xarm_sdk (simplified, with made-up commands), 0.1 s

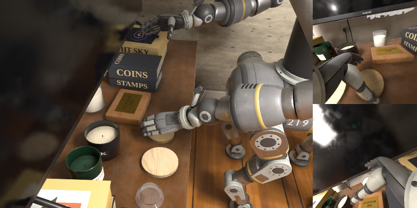R 530 -17 251, 35 90 -25, 94 -34 10, 81, tips 13 -10 103, 18 89 104, 3 90 105, -11 90 102, -24 88 86. L 483 202 43, 24 -50 -83, -95 -28 -11, 81, tips 12 17 100, 18 -96 100, 4 -96 101, -11 -96 99, -23 -94 81. Camera 403 858 643, 11 -78 -62, -99 -14 0
right.set_servo_cartesian([530.2, -16.8, 250.6, 157.7, -74.4, 91.8])
right.set_gripper_position(850)
right.move_thumb(12.5, -10.3, 103.3)
right.move_index(17.8, 89.0, 104.3)
right.move_middle(3.3, 89.6, 105.3)
right.move_ring(-10.6, 89.9, 102.2)
right.move_little(-23.7, 87.8, 85.8)
left.set_servo_cartesian([483.0, 201.5, 43.1, -172.2, -32.8, -78.0])
left.set_gripper_position(850)
left.move_thumb(12.4, 16.7, 100.0)
left.move_index(17.6, -96.0, 100.2)
left.move_middle(3.6, -96.4, 101.4)
left.move_ring(-10.9, -96.5, 98.7)
left.move_little(-23.4, -94.3, 81.1)

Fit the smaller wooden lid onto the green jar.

right.set_servo_cartesian([530.1, -16.6, 250.3, 157.6, -74.4, 91.9])
left.set_servo_cartesian([483.8, 199.1, 35.7, -172.2, -32.8, -78.0])
left.move_thumb(12.4, 16.3, 100.3)
left.move_index(17.5, -96.1, 100.8)
left.move_middle(3.6, -96.7, 101.8)
left.move_ring(-10.8, -96.1, 99.1)
left.move_little(-23.7, -94.4, 81.1)
